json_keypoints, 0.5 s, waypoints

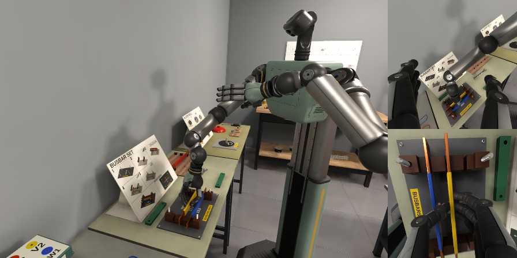R 602 -6 897, 21 7 -98, 76 -64 12, 2, tips 0 -11 144, 23 9 146, 0 9 147, -23 8 147. L 434 49 1381, 37 -85 -37, -88 -21 -42, 126, tips 0 76 145, 23 -74 147, 0 -74 147, -23 -74 147. Base. Camera 906 837 1548, -34 -89 -31, -93 36 1
{"right": {"points": [576.8, -13.7, 1014.1, 593.5, 1.4, 895.7, 610.2, -12.8, 898.4], "thumb": [0.0, -11.1, 144.4], "index": [23.0, 9.2, 145.9], "middle": [0.0, 8.7, 146.6], "ring": [-23.0, 8.3, 146.5]}, "left": {"points": [389.3, 150.7, 1425.4, 369.5, 33.6, 1350.2, 498.8, 63.8, 1411.3], "thumb": [0.0, 75.7, 144.9], "index": [23.0, -74.1, 146.5], "middle": [0.0, -74.1, 146.5], "ring": [-23.0, -74.1, 146.5]}, "base": [0.0, 0.0, 0.000]}

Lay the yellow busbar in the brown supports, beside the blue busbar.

{"right": {"points": [576.8, -13.2, 1006.6, 594.0, 1.4, 888.3, 609.6, -11.8, 890.8], "thumb": [0.0, 8.0, 134.6], "index": [23.0, 0.0, 141.9], "middle": [0.0, -3.1, 141.6], "ring": [-23.0, -3.4, 140.8]}, "left": {"points": [389.0, 150.9, 1425.5, 369.4, 33.9, 1350.2, 498.5, 64.0, 1411.5]}, "base": [0.0, -0.1, 0.000]}
